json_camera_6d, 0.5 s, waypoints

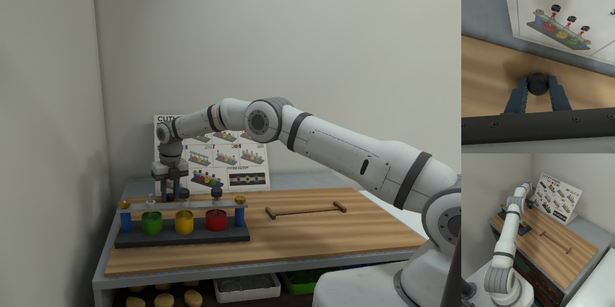R -203 140 1052, -8 93 37, 86 -12 50, 29. Base. Camera 469, 3 -96 -29
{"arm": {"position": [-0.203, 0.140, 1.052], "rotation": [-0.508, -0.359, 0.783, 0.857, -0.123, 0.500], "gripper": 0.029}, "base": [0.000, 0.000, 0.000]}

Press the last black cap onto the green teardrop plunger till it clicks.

{"arm": {"position": [-0.203, 0.117, 1.031], "rotation": [-0.508, -0.360, 0.782, 0.857, -0.123, 0.500], "gripper": 0.019}, "base": [0.000, 0.000, 0.000]}
